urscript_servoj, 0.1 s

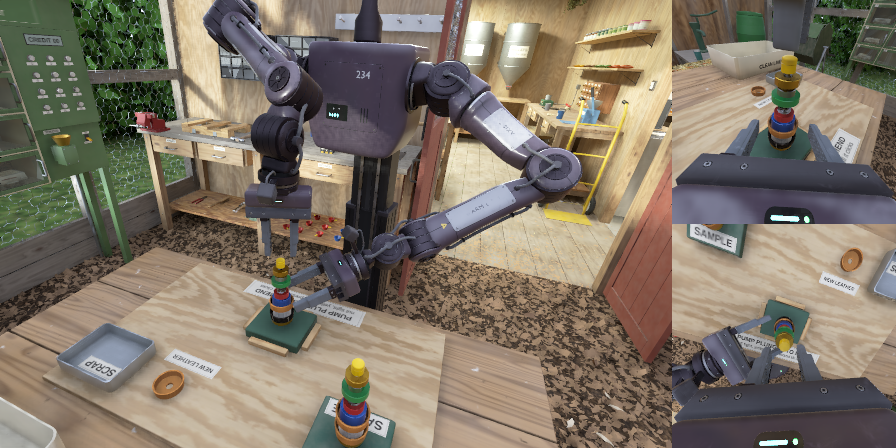R joints 113 -7 -123 73 -62 32 142, 513 57 212, 0 0 -100, 50 -87 0, 36. L joints 37 59 -87 109 17 -6 52, 493 77 102, 67 -66 -34, -70 -71 0, 70. Torso joints 833. Base. Camera 948 387 540, -80 -40 -45, -47 88 5
servoj([1.9759, -0.1191, -2.1433, 1.2815, -1.0768, 0.5510, 2.4711]) # right
rq_move(172) # right
servoj([0.6393, 1.0317, -1.5149, 1.9032, 0.2891, -0.0987, 0.9109]) # left
rq_move(93) # left
set_torso([0.833])
set_base([0.000, 0.000, 0.0000])

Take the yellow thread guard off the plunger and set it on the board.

servoj([1.9360, -0.1279, -2.1595, 1.2684, -1.0574, 0.5238, 2.4771]) # right
servoj([0.6712, 0.9641, -1.5300, 1.8390, 0.2773, -0.1064, 0.9345]) # left
set_base([0.000, 0.000, 0.0001])
